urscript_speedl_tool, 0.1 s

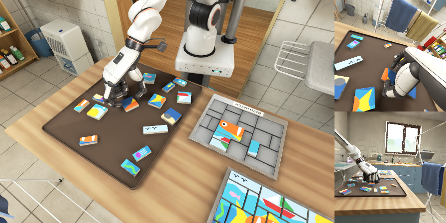R -144 503 450, 10 98 -15, -83 0 -56, 31, tips 23 31 157, 23 103 159, 9 62 105, -14 57 93, -31 55 84. Base. Camera 526, 0 78 63, 100 0 0

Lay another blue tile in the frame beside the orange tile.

speedl(in_tool([-0.001, 0.001, 0.013, 0.00, 0.00, 0.00]), a=5)
rq_move(197)
set_thumb([0.000, 0.000, 0.000])
set_index([0.000, 0.000, 0.000])
set_middle([0.000, 0.000, 0.000])
set_ring([0.000, 0.000, 0.000])
set_little([0.000, 0.000, 0.000])
set_base([0.000, 0.000, 0.00])
